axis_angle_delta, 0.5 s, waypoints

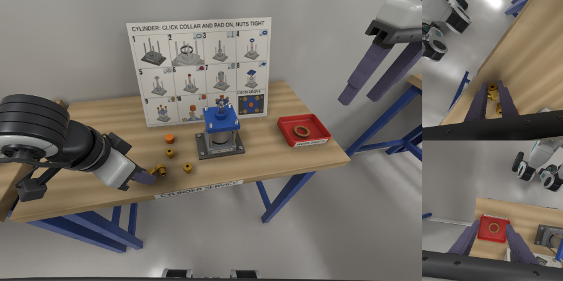R 463 -322 198, 0 0 -100, -19 98 0, 62. L 354 169 31, 26 -18 -95, 58 82 0, 23. Base. Head 0 50. Camera 147 1 425, 64 1 -77, 1 -100 0

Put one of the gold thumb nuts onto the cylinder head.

right position: 0.0 0.0 0.0; rotation: 0.42 0.90 0.07 0.2; gripper: 6.2
left position: 0.7 0.5 1.9; rotation: 0.24 0.44 0.87 8.3; gripper: 0.0
base: 0.0 0.0 0.0
